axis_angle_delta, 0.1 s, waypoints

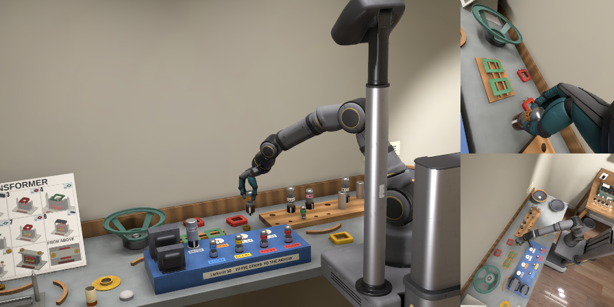R 505 282 144, 0 0 -100, 91 42 0, 23, tips 13 19 104, 18 54 105, 4 56 105. Base. Camera -1118 843 793, 92 -29 -28, -31 -95 -5

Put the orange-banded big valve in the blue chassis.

position: -2.7 3.4 0.4; rotation: 0.03 0.03 1.00 7.1; gripper: 0.9; thumb: 0.0 0.6 -0.1; index: 0.0 -0.2 0.0; middle: 0.0 -0.3 -0.1
base: 0.0 0.0 0.0
